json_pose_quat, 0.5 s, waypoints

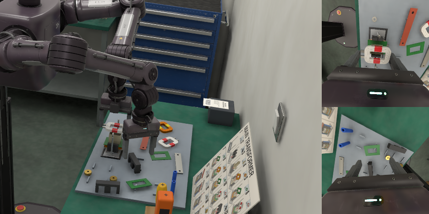R 498 -205 146, 0 0 -100, -86 -50 0, 83. L 377 4 112, -1 1 -100, 100 1 -1, 88. Base. Camera 618 -1462 975, -5 89 -46, 99 11 12
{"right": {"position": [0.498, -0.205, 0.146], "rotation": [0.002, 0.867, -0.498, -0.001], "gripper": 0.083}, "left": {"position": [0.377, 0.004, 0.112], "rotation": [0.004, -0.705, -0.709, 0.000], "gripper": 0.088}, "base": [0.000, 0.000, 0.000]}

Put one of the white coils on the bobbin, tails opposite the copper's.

{"right": {"position": [0.497, -0.205, 0.147]}, "left": {"position": [0.376, 0.004, 0.103], "rotation": [0.002, -0.706, -0.708, 0.000], "gripper": 0.080}}
